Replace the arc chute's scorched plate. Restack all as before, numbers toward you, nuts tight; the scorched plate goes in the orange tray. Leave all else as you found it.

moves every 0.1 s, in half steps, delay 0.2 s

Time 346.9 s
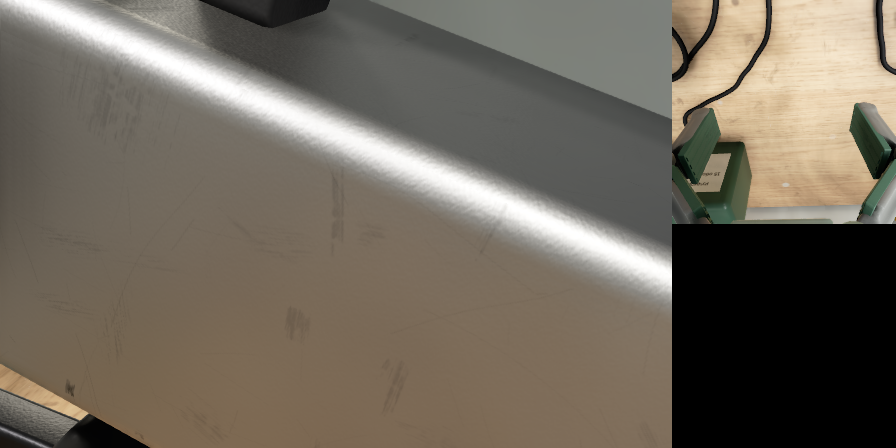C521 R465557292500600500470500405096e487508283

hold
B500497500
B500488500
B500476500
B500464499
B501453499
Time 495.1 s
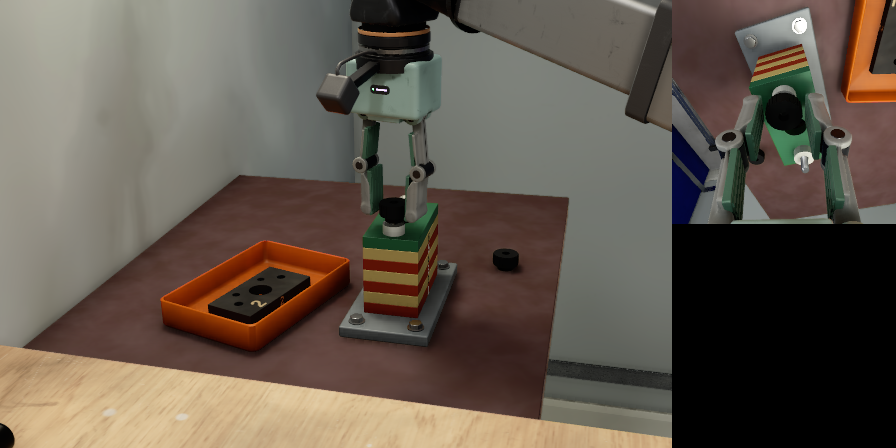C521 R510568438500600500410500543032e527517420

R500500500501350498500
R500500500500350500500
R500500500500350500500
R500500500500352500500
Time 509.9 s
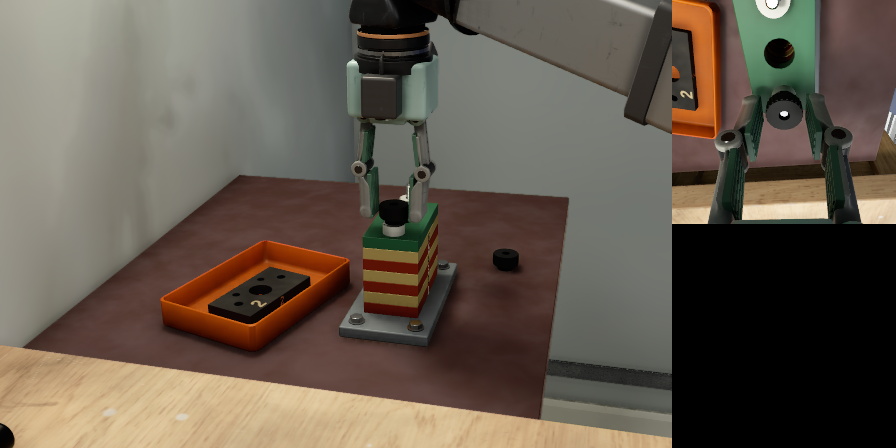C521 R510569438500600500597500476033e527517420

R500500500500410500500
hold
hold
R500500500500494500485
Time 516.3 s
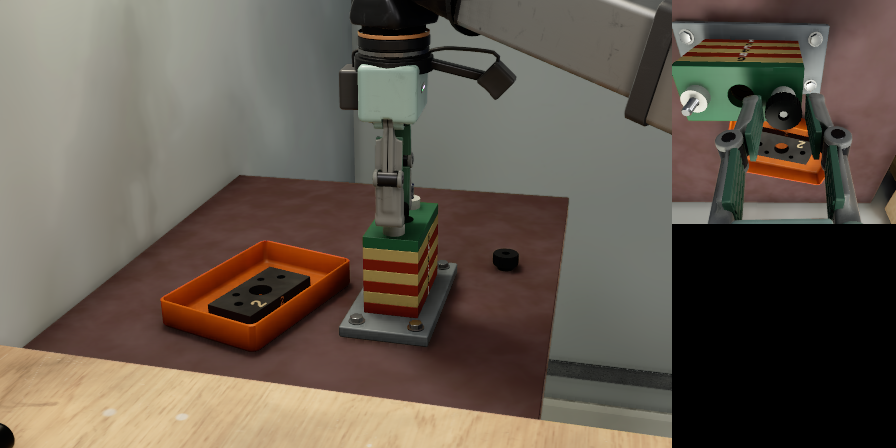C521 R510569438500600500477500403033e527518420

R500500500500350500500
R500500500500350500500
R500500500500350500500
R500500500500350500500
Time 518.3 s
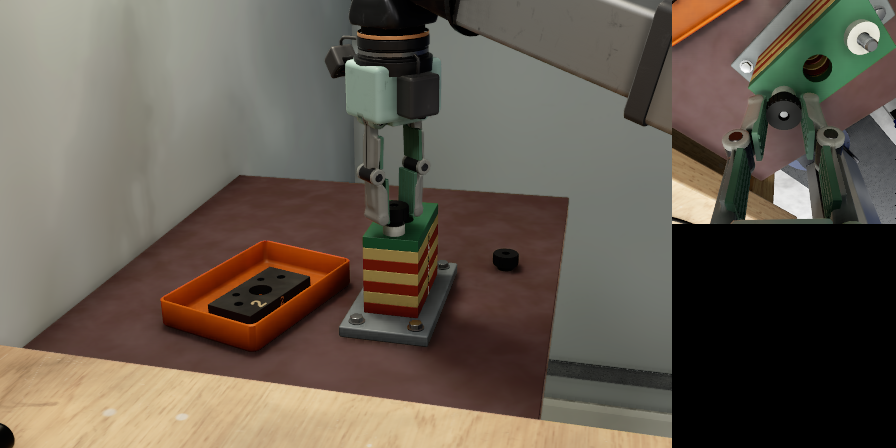C521 R510569438500600500585500553025e526517420

R500500500500578500500
R500500500500616500500
R500500500500634500500
R500500500500644500500
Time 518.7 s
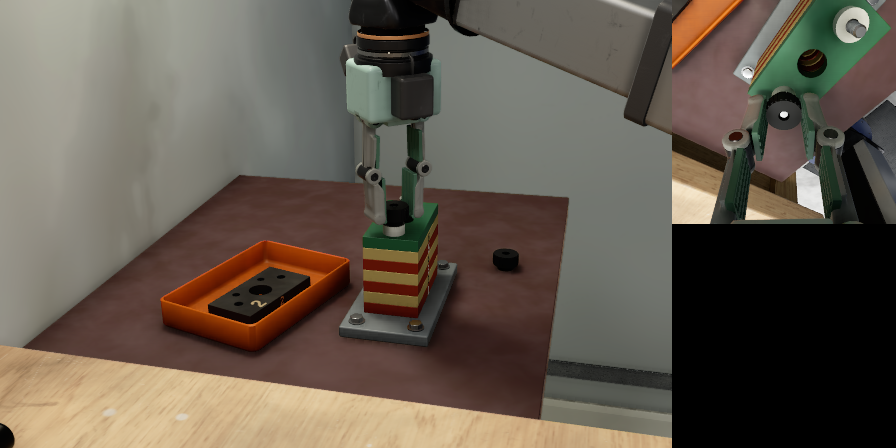C521 R510569438500600500595500531025e526517420

R500500500500648500500
R500500500500648500500
R500500500500650500500
R500500500500650500500
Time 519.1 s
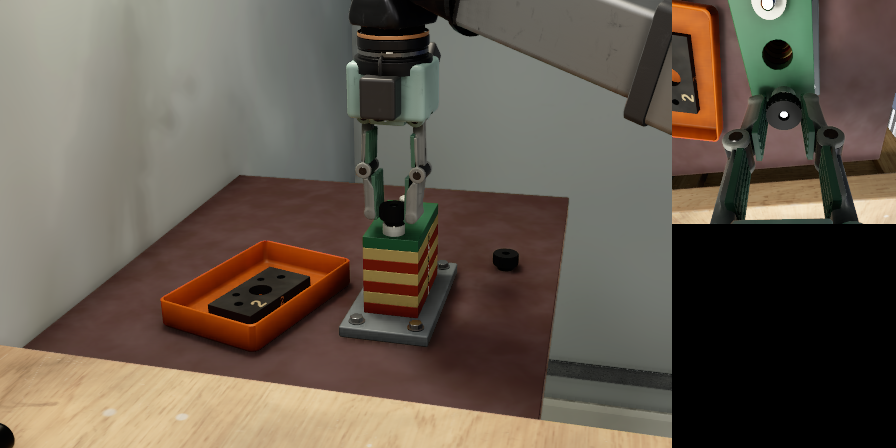C521 R510569438500600500589500454025e526518420

R500500500500650500500
R500500500500650500500
R500500500500650500500
R500500500500650500500
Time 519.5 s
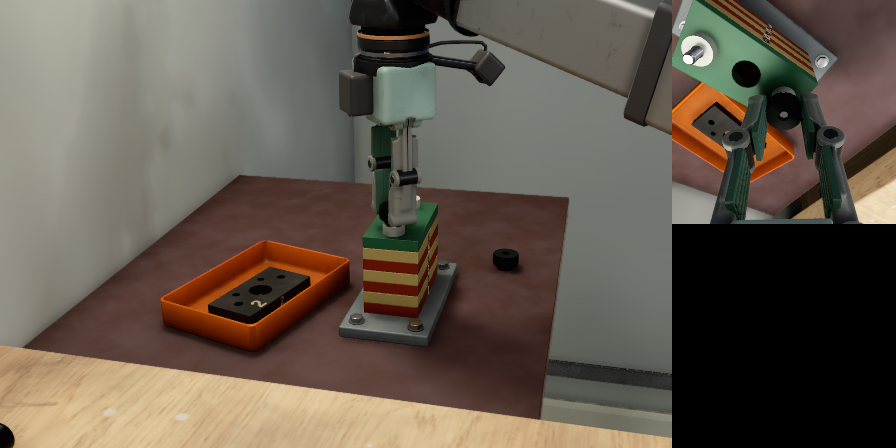C521 R510569438500600500526500403025e527518420

R500500500500650500500
R500500500500650500500
R500500500500650500500
R500500500500650500500
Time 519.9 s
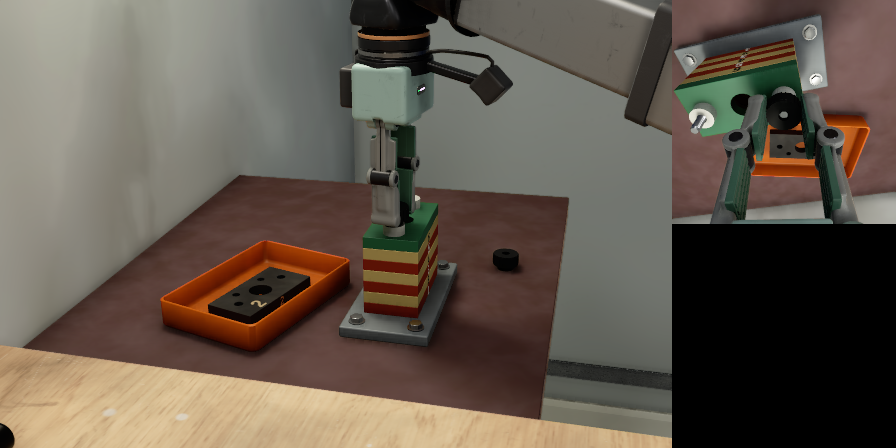C521 R510569438500600500446500416025e527518420

R500500500500650500500
R500500500500652500500
R500500500500652500500
R500500500500652500500
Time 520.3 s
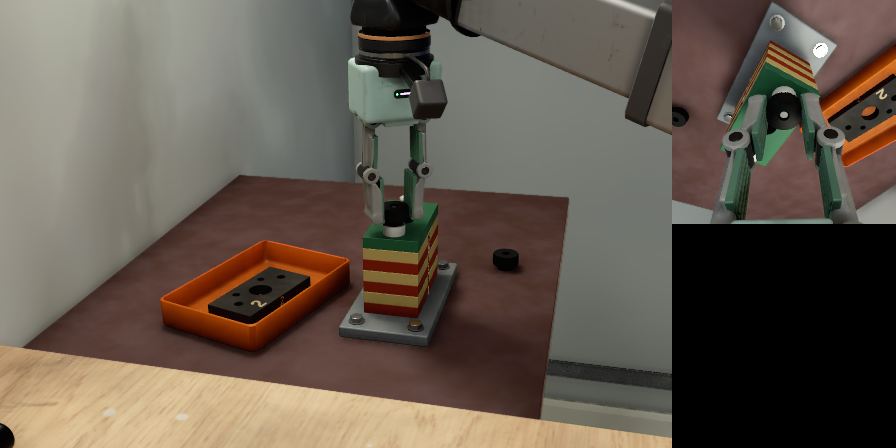C521 R510569438500600500401500483025e527518420

R500500500498652499500
R500500500498652499500
R500500500500652500500
R500500500500644500500
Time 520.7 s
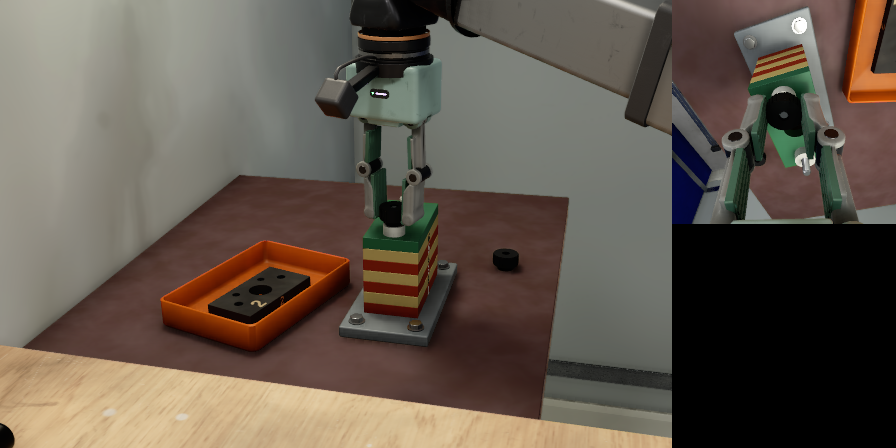C521 R510569438500600500421500562026e527518420

R500500500500628500508
R500500500500590500500
R500500500500552500500
hold
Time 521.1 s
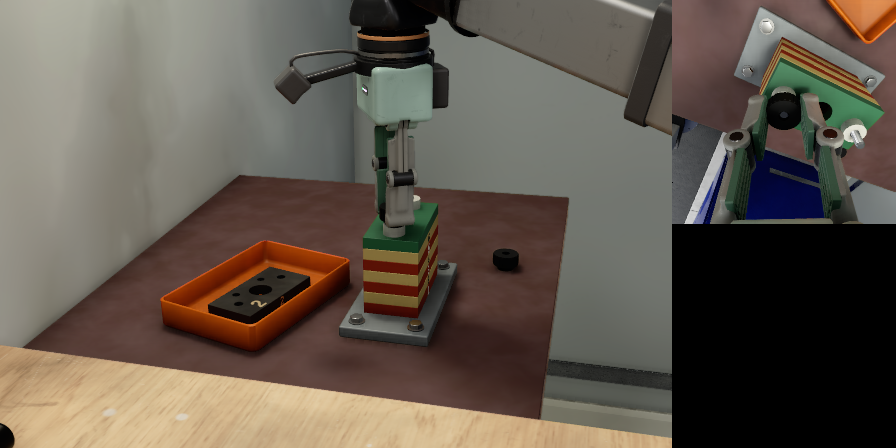C521 R510569438500600500486500599029e527518420

R500500500500500500500
R500500500500464500500
R500500500500424500500
R500500500500388500500
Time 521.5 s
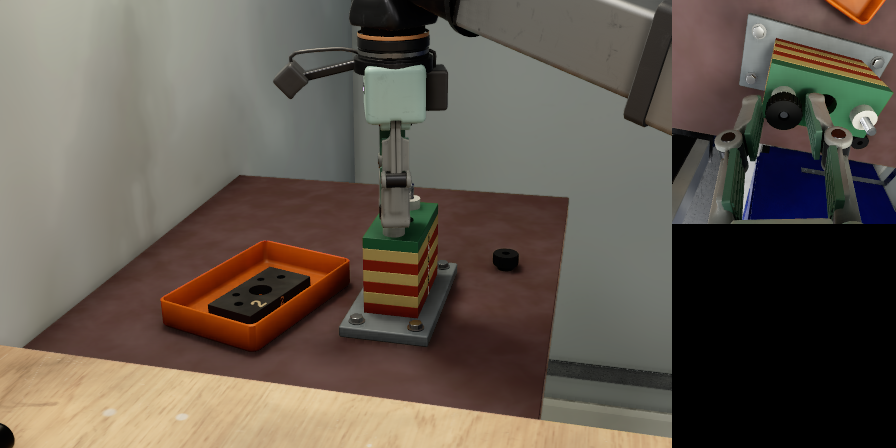C521 R510569438500600500499500600033e527518420

R498500499500366500500
R498500499500356500500
R500500500500352500500
R500500500500352500500
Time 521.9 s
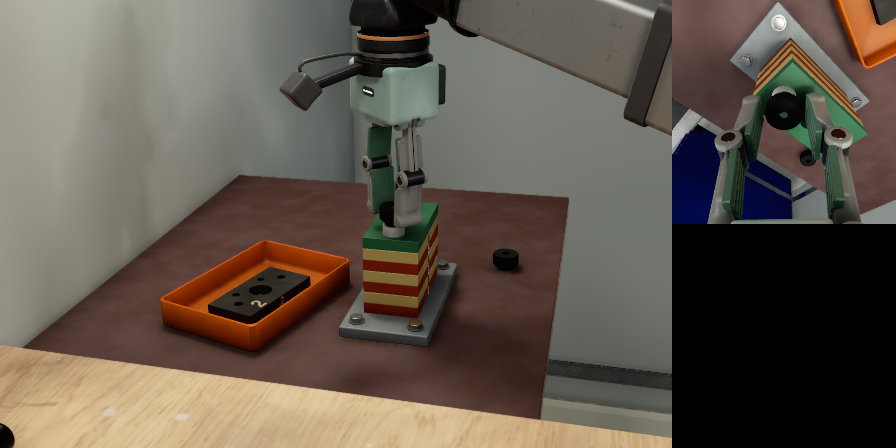C521 R510569438500600500442500582033e526518420

R500500500500352500500
R500500500500352500500
R500500500500350500500
R500500500500350500500
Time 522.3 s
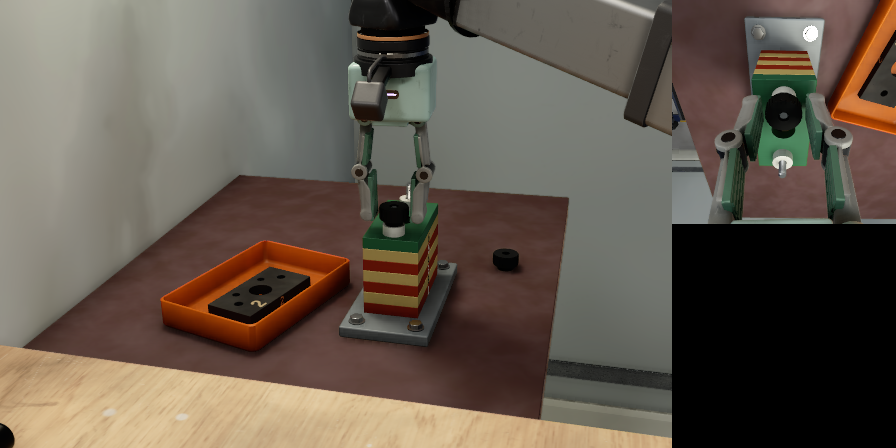C521 R510569438500600500401500513033e526518420

R500500500500350500500
R500500500500350500500
R500500500500350500500
R500500500500352500500
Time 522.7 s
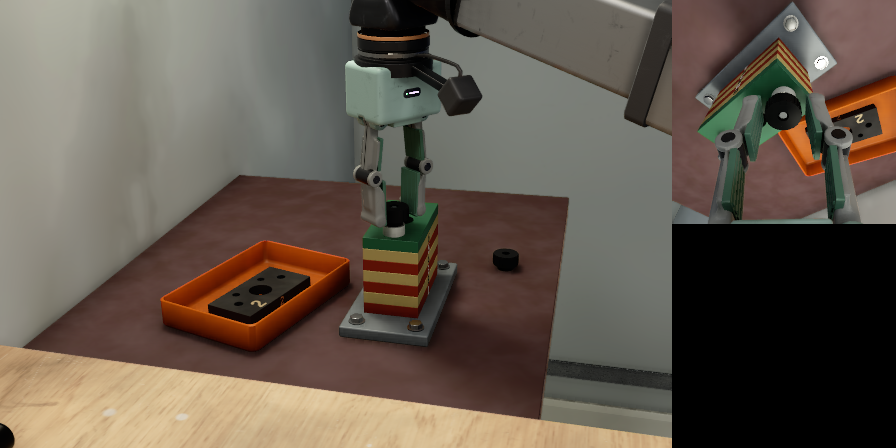C521 R510569438500600500424500435033e527518420

R500500500500352500500
R500500500500352500500
R500500500500350500500
R500500500500350500500
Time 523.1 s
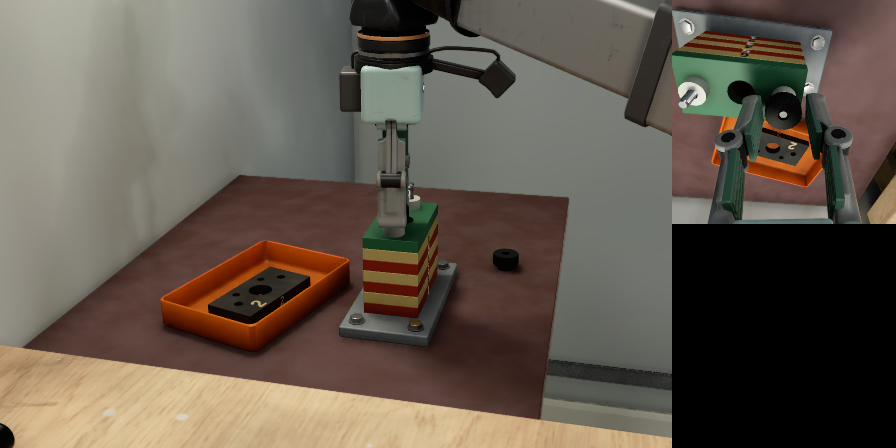C521 R510569438500600500497500400033e527518420

R500500500500350500500
R500500500500350500500
R500500500500350500500
R500500500500350500500
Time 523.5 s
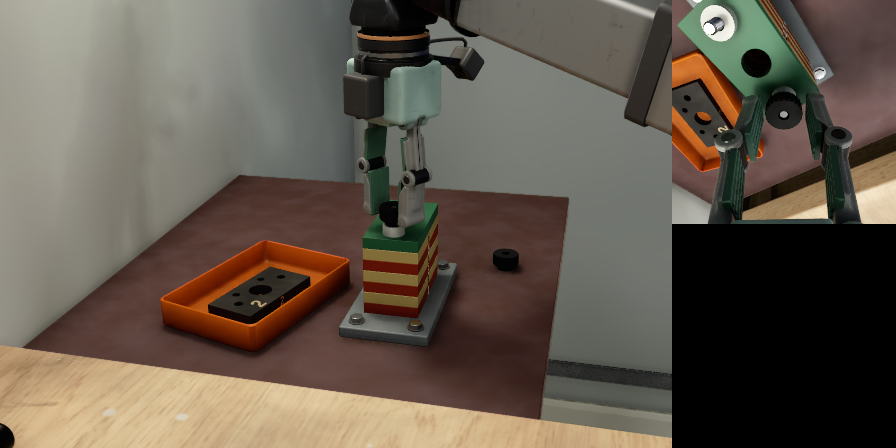C521 R510569438500600500572500431033e527518420

R500500500500352500500
R500500500500360500500
R500500500502374501500
R500500500502410501500
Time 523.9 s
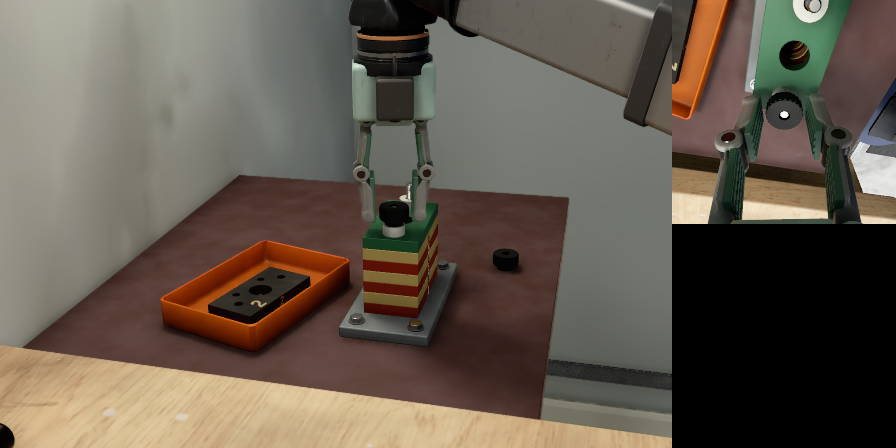C521 R510569438500600500600500507033e526518420

hold
R500500500500480500500
R500500500500494500479
hold
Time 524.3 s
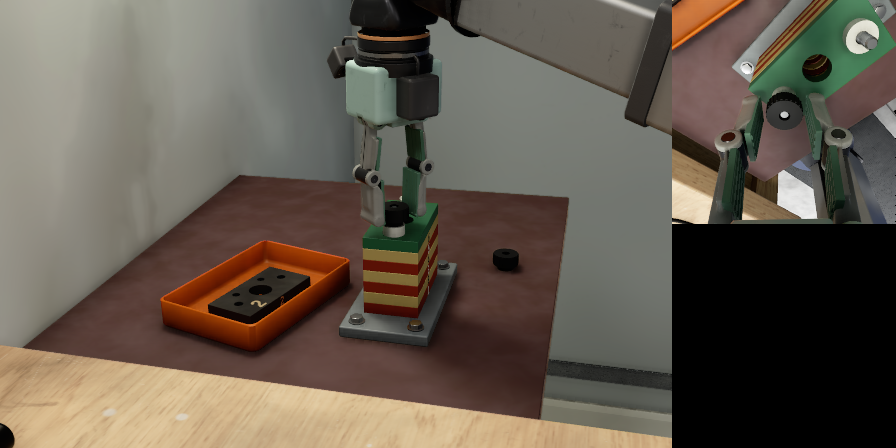C521 R510569438500600500585500552033e527518420

hold
hold
hold
hold
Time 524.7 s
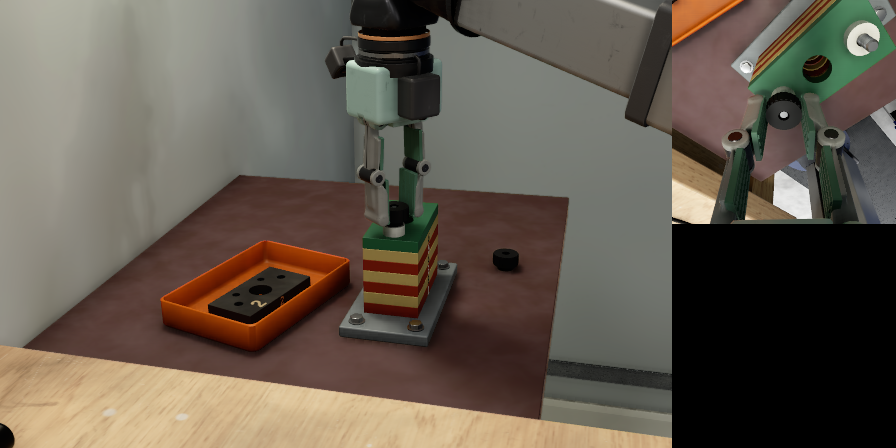C521 R510569438500600500584500554025e527518420

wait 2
R500500500500546500500
R500500500500590500500
R500500500500628500500
R500500500500640500500
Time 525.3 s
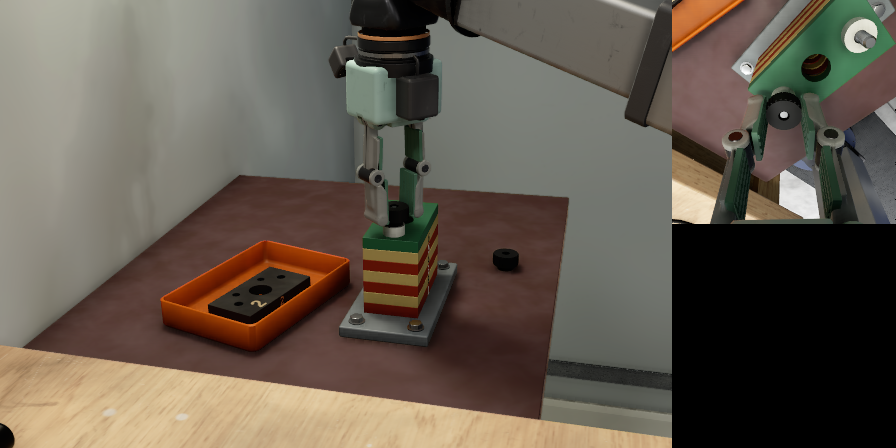C521 R510569438500600500590500544025e527518420

R500502500500644500500
R500502500500648500500
R500502500500650500500
R500502500500650500500
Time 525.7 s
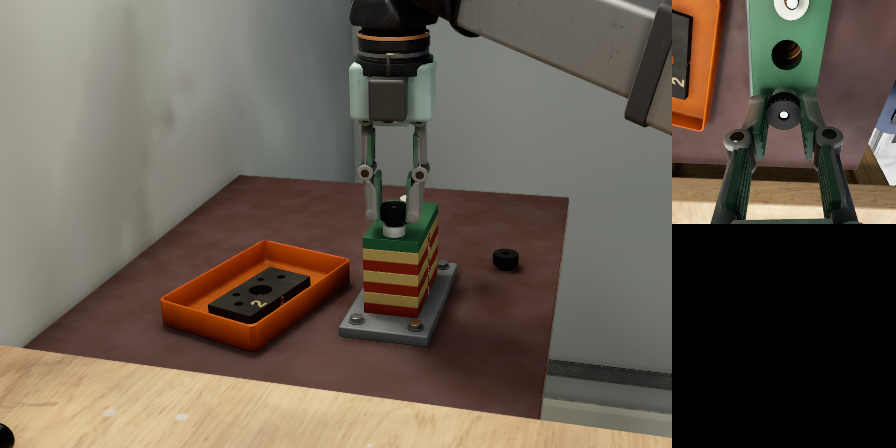C521 R510569438500600500596500471024e527518420

R500502500500650500500
R500500500500650500500
R500500500500648500500
R500500500500648500500
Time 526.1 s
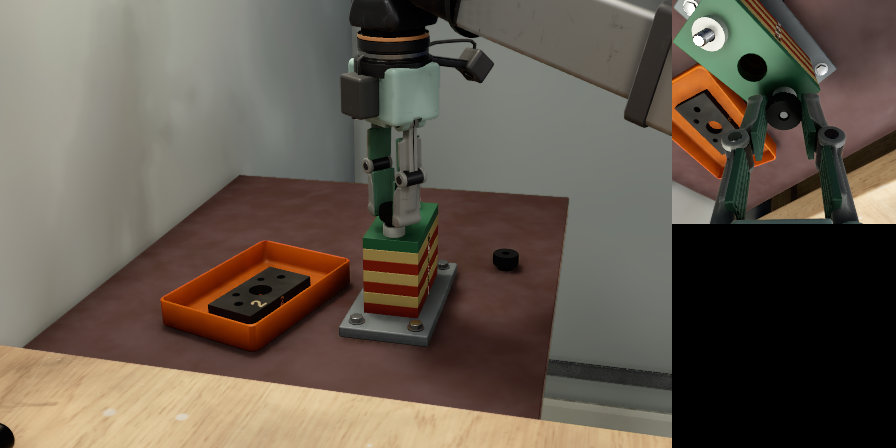C521 R510569438500600500544500410025e527518420

R500500500500648500500
R500500500499648502500
R500500500499648502500
R500500500500648500500
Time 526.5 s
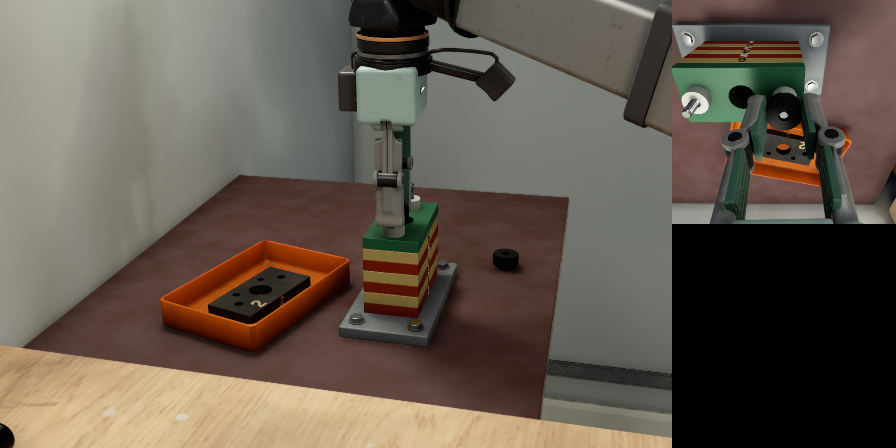C521 R510569438500600500466500406025e526518420

R500500500500648500500
R500500500500648500500
R500500500500648500500
R500500500500648500500
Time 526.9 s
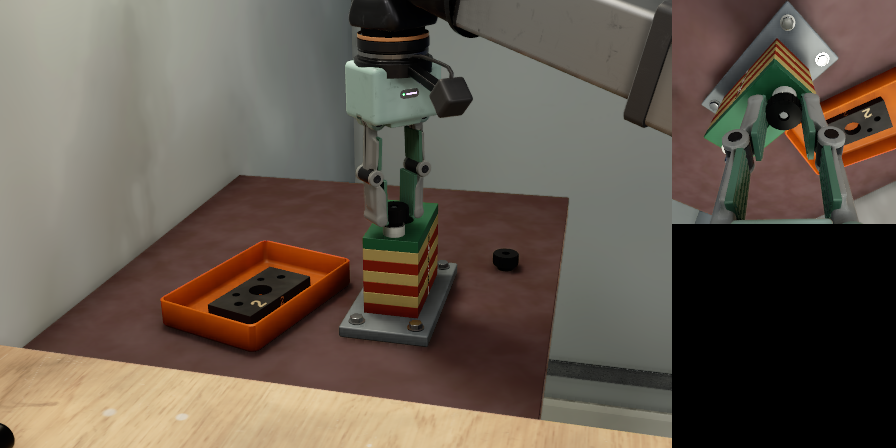C521 R510569438500600500408500460025e526518420

R500500500500650500500
R500502500500648500500
R500502500500648500500
R500502500500648500500
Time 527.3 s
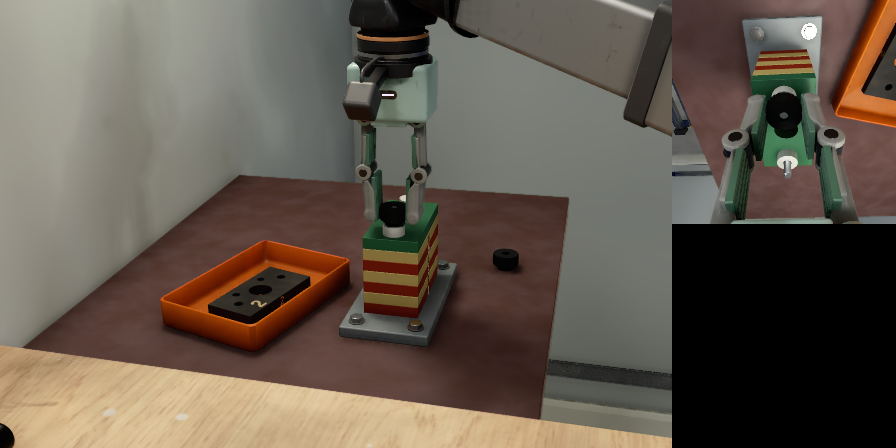C521 R510569438500600500408500539025e526518420

R500502500500650500500
R500500500500646500500
R500500500500630500500
R500500500500610500500
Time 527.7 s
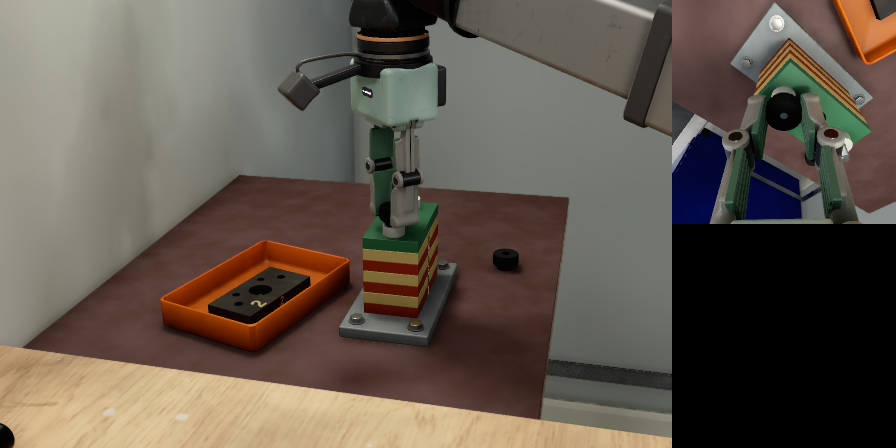C521 R510569438500600500465500594025e526518420

R500500500500588500500
R500500500500566500500
R498500499500540500500
hold
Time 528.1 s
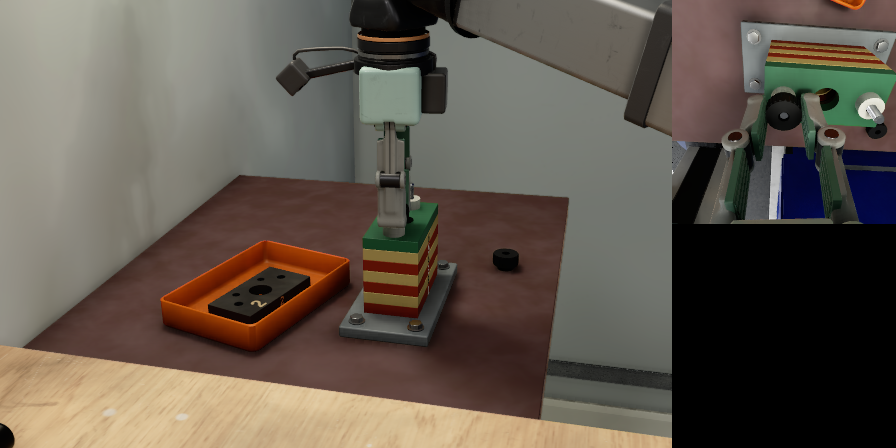C521 R510569438500600500523500597025e527518420

R500500500
R500500500500502500500
hold
hold
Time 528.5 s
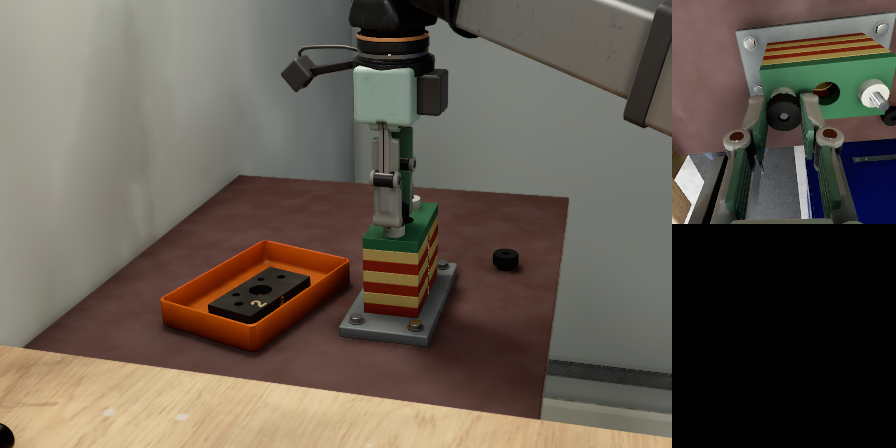C521 R510569438500600500535500594024e526518420

R500500500500500500510
R500500500500500500509
hold
hold
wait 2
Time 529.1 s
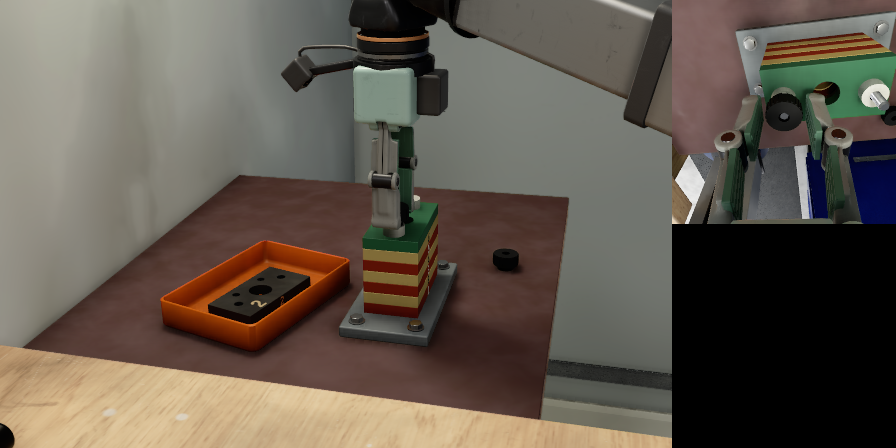C521 R510569438500600500535500593033e526518420

R500500500500486500500
R500500500500462500500
R500500500500428500500
R500500500500394500500
R500500500500370500500
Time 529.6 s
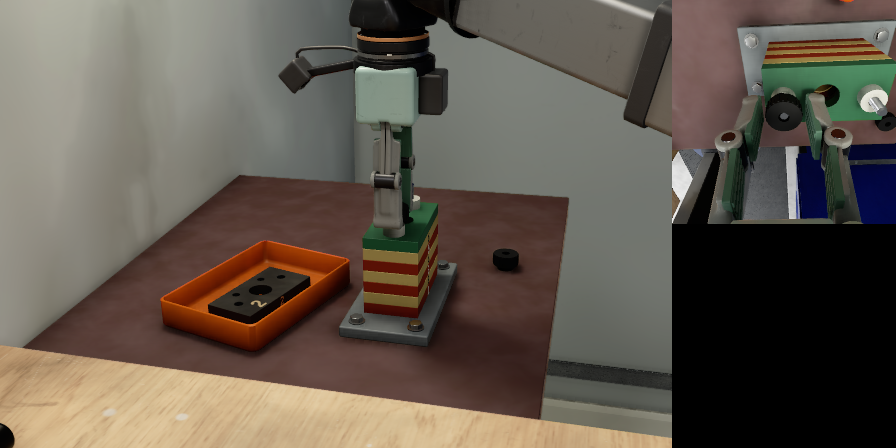C521 R510569438500600500525500597033e526518420

R500500500500358500500
R500500500500354500500
R500500500500352500500
R500500500500350500500
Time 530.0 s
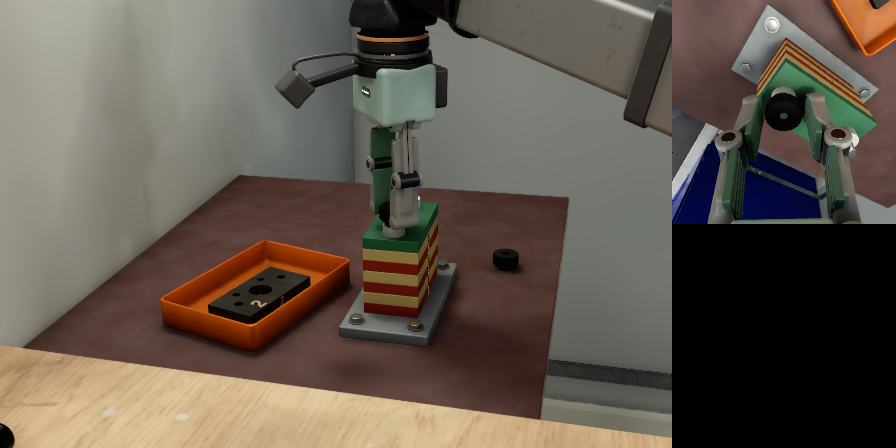C521 R510569438500600500456500590033e526518420

R500500500500350500500
R500500500500350500500
R500500500500350500500
R500500500500362500500
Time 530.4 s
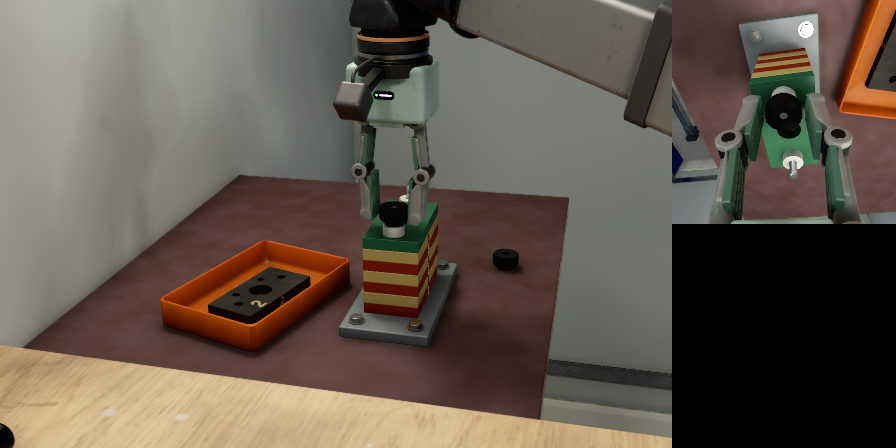C521 R510569438500600500404500528033e527518420

R500500500500382500500
R500500500500414500500
hold
R500500500500478500500
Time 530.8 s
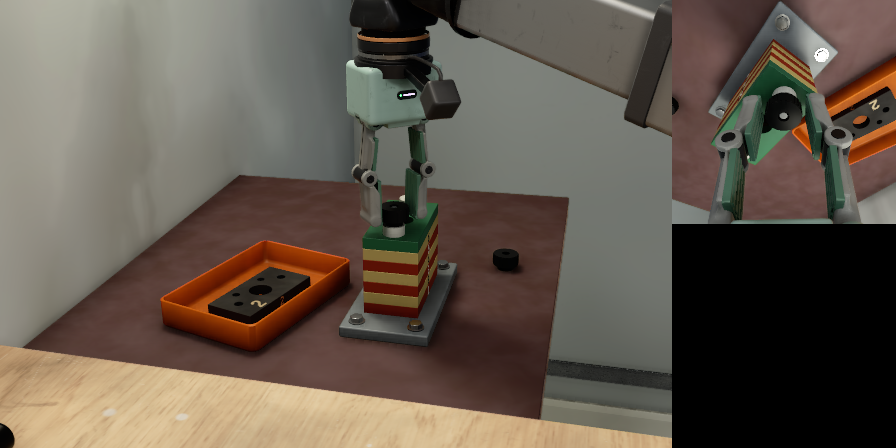C521 R510569438500600500411500455033e527518420

hold
R500500500500498500479
hold
hold
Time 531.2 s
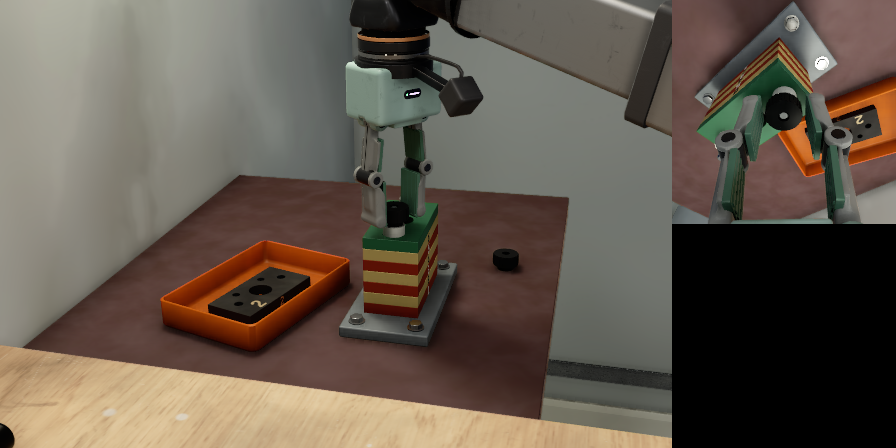C521 R510569438500600500418500442033e527518420

hold
R500500500500512500500
R500500500500536500500
R500500500500570500500
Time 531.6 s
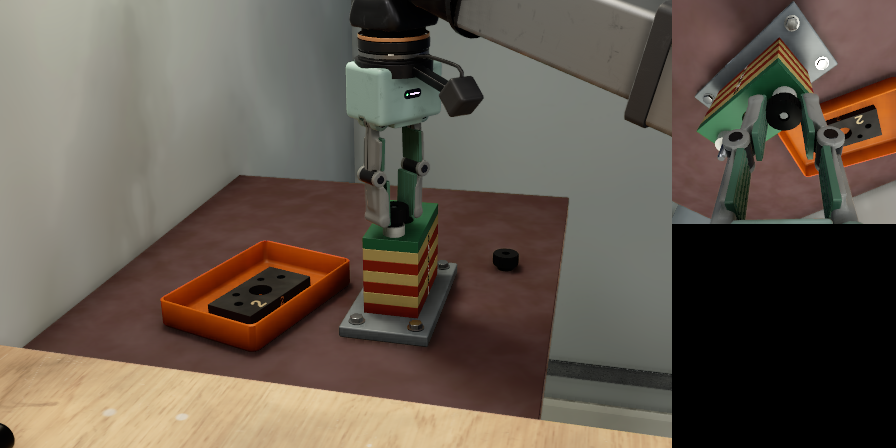C521 R510569438500600500418500442025e527518420

R500500500500604500500
R500500500500628500500
R500500500500644500500
R498500499500652500500
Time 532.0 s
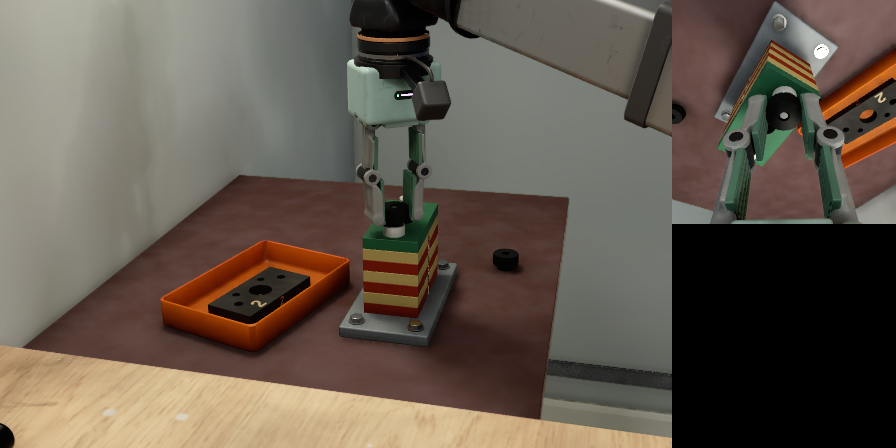C521 R510569438500600500403500477025e527518420

R498502499500654500500
R500502500500652500500
R500502500500652500500
R500502500500642500500
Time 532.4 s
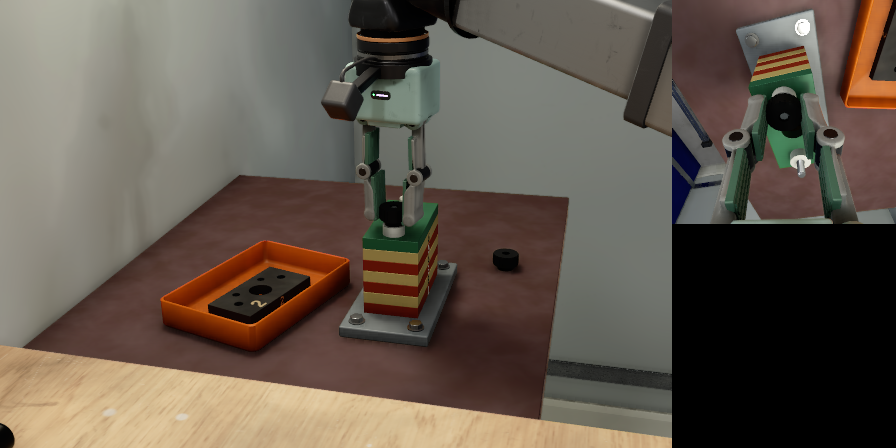C521 R510569438500600500417500555026e526518420

R500500500500620500500
R500500500500586500500
hold
hold
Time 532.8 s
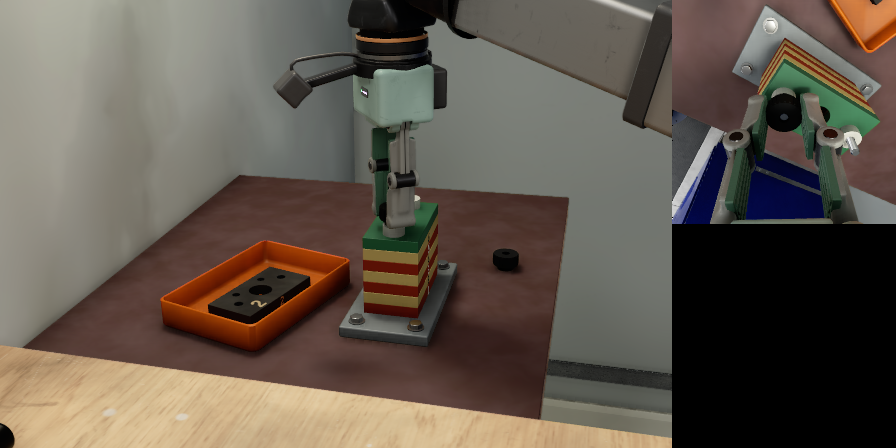C521 R510569438500600500475500597025e526518420

hold
R500500500500506500500
hold
hold
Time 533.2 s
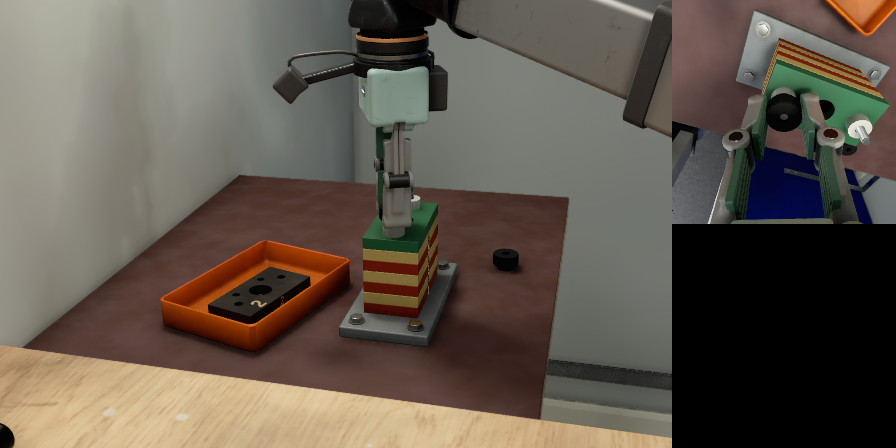C521 R510569438500600500489500599025e526518420

R500500500500504500515
hold
hold
hold
hold
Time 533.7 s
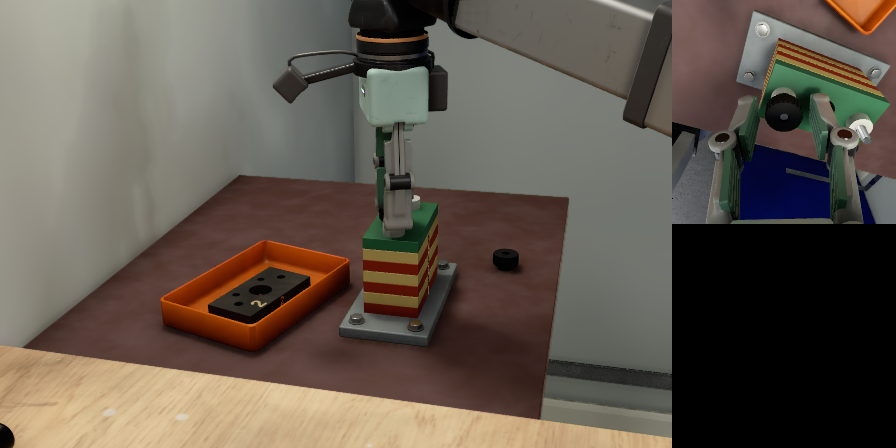C521 R510569438500600500490500600040e526518420

hold
R503476503500496500500
R509454508500486500500
R525442521500462500500
R543448536500434500504
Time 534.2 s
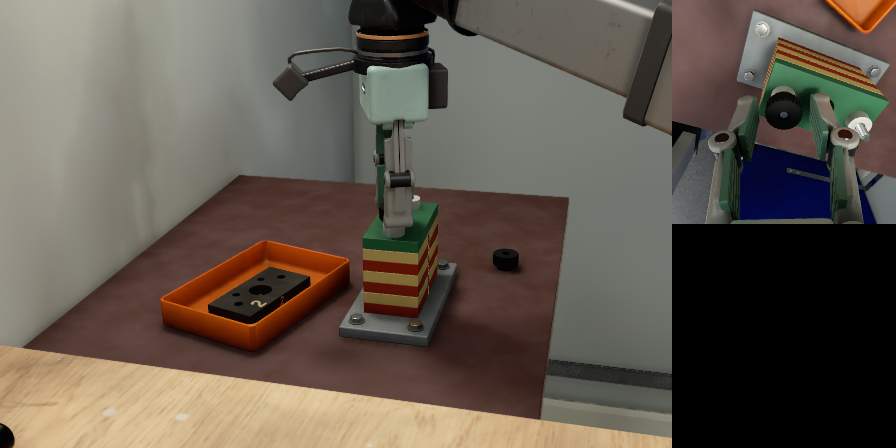C521 R510568438500600500490500599040e526517420

R561466551500404500500
R577484564500382500500
R583494569500370500500
R586504572500364500500
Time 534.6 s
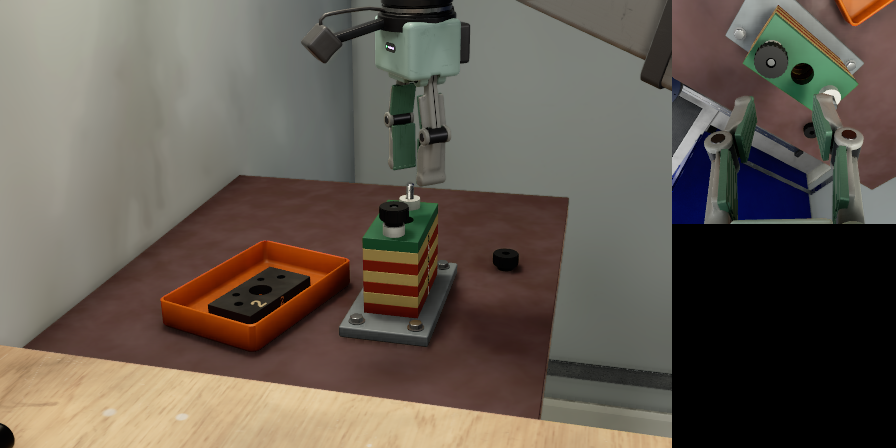C521 R517560444500600500453500588044e531510424

R580518570500362500500
R572536563500360500500
R560560553500360500500
R552580544501360498500
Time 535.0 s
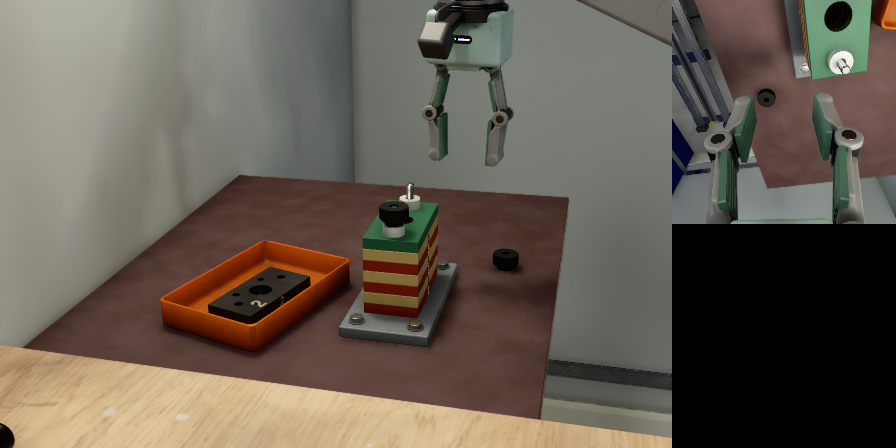C521 R531561456500600500405500533044e543510434

R543596536501362498500
R537600531501366498500
R529594524500386500500
R523580519500410500500
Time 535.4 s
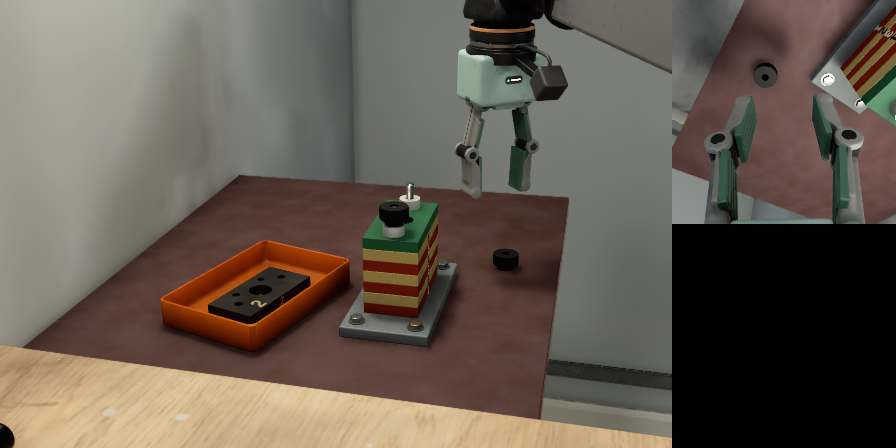C521 R539572462500600500406500466044e551520441

R514552512500444500500
hold
hold
hold
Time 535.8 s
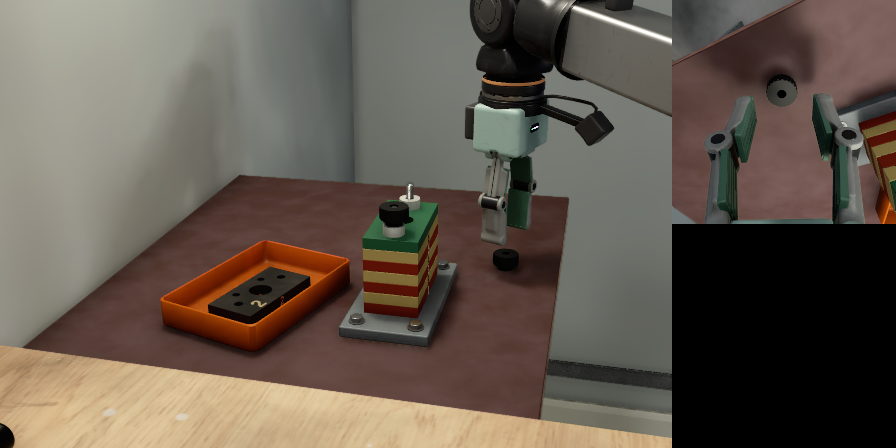C521 R543586466500600500440500420044e554532444

hold
hold
R500518500
R500532500
R500540500
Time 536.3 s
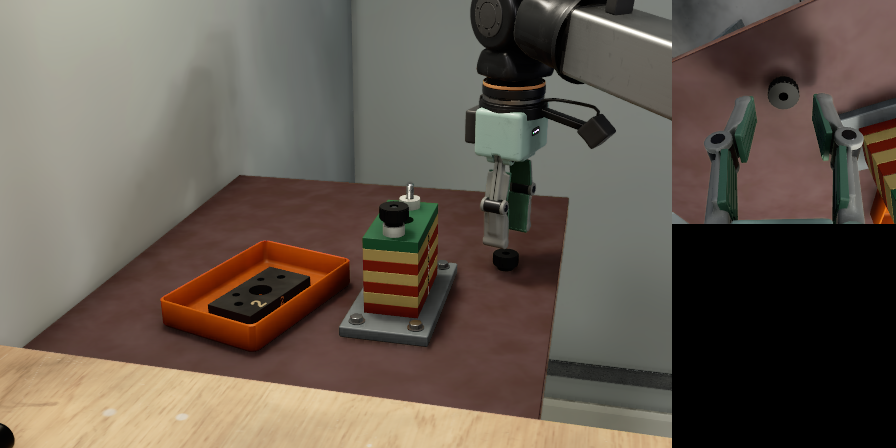C521 R543587466500600500442500419044e555533444

R500536500
R500526500
R500518500
R500510500
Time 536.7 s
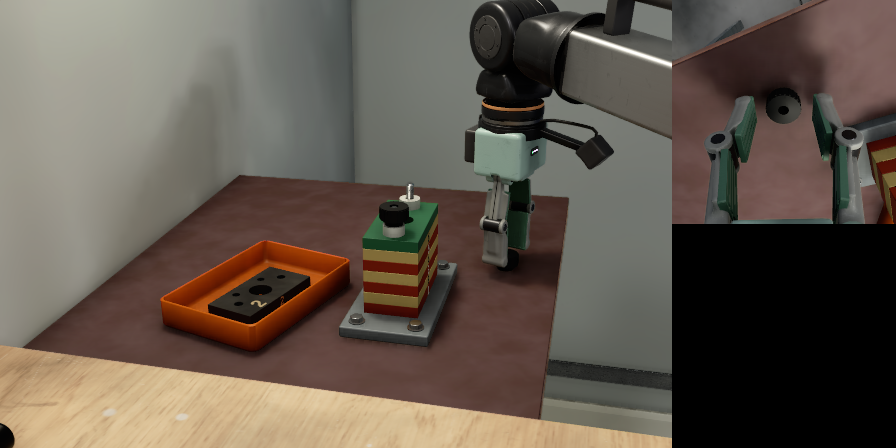C521 R543593466500600500442500419044e555538444

hold
R500502500
R500502500500500500474
hold
R500500500
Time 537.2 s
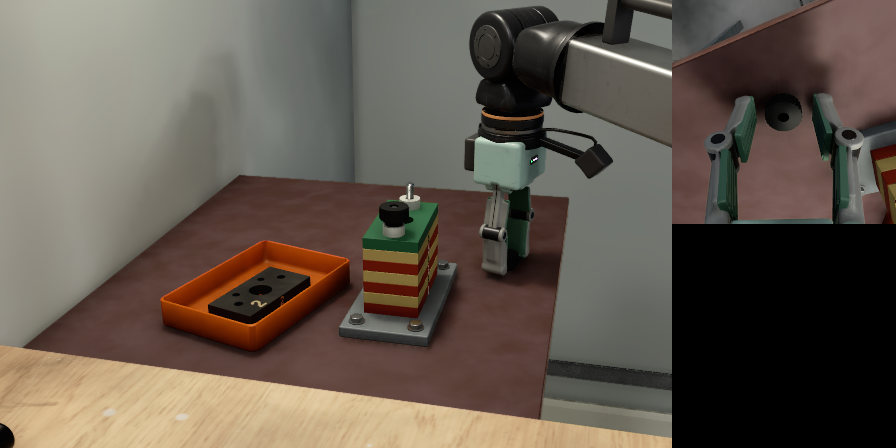C521 R543594466500600500442500419044e555540444

hold
hold
hold
hold
